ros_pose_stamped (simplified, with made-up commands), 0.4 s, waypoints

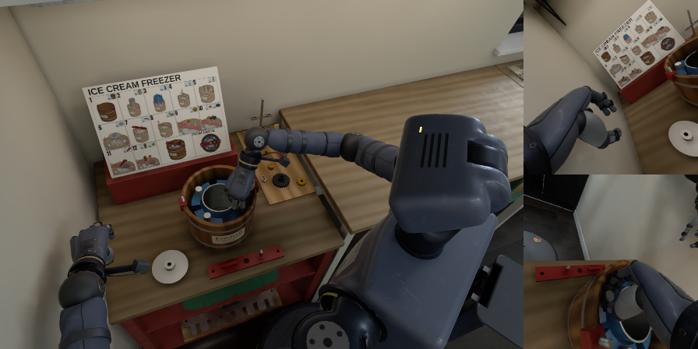R 485 -54 165, 2 3 -100, -29 96 2, 14, tips 15 29 124, 23 58 125, 6 59 125, -10 42 56, -22 42 51. L 590 314 296, 29 -18 -94, -80 49 -34, 32, tips 14 -24 124, 24 -70 125, 6 -71 125, -10 -40 66, -21 -39 60. Base. Camera 105 395 1063, 36 -51 -78, -77 -64 6
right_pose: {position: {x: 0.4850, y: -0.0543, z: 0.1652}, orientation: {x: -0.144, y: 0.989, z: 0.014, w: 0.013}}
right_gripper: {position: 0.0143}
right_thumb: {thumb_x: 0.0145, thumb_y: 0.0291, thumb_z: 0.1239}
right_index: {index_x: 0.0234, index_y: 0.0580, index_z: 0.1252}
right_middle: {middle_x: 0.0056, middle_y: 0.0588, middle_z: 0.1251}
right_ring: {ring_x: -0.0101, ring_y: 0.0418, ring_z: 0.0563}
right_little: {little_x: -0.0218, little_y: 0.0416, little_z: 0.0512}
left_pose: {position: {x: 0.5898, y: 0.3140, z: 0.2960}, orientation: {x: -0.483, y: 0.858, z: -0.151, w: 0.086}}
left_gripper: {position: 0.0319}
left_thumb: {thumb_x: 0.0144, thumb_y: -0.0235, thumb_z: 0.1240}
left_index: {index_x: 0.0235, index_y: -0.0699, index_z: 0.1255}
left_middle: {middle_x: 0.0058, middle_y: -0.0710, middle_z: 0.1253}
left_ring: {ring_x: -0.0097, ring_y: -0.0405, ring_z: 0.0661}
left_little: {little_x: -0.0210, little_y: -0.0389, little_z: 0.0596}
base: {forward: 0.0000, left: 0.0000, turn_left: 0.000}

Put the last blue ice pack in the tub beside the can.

right_pose: {position: {x: 0.4825, y: -0.0478, z: 0.1746}, orientation: {x: -0.119, y: 0.993, z: 0.015, w: 0.019}}
right_gripper: {position: 0.0001}
right_thumb: {thumb_x: 0.0159, thumb_y: 0.0429, thumb_z: 0.1200}
right_index: {index_x: 0.0219, index_y: 0.0498, index_z: 0.1223}
right_middle: {middle_x: 0.0055, middle_y: 0.0516, middle_z: 0.1220}
right_ring: {ring_x: -0.0104, ring_y: 0.0416, ring_z: 0.0565}
right_little: {little_x: -0.0212, little_y: 0.0411, little_z: 0.0515}
left_pose: {position: {x: 0.5897, y: 0.3141, z: 0.2961}, orientation: {x: -0.483, y: 0.858, z: -0.151, w: 0.086}}
left_gripper: {position: 0.0318}
left_thumb: {thumb_x: 0.0146, thumb_y: -0.0236, thumb_z: 0.1240}
left_index: {index_x: 0.0235, index_y: -0.0708, index_z: 0.1254}
left_middle: {middle_x: 0.0058, middle_y: -0.0709, middle_z: 0.1253}
left_ring: {ring_x: -0.0098, ring_y: -0.0405, ring_z: 0.0663}
left_little: {little_x: -0.0215, little_y: -0.0390, little_z: 0.0591}
